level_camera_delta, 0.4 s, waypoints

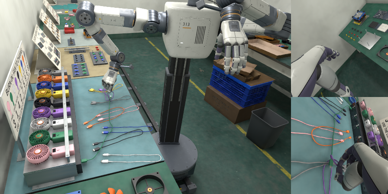R -189 724 1172, -21 98 3, -16 0 -99, 0, tips 18 39 107, 19 52 108, 7 45 63, -10 42 56, -22 42 51. L 277 293 691, 0 100 0, -4 0 100, 96, tips 15 12 123, 21 -106 124, 4 -106 125, -13 -107 122, -28 -104 102. Base. Camera 791, 3 54 84, 100 -5 0

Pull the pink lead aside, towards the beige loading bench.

R494491518500494500500t501507496i501493495m500500500r500501499l500500500 B500500500
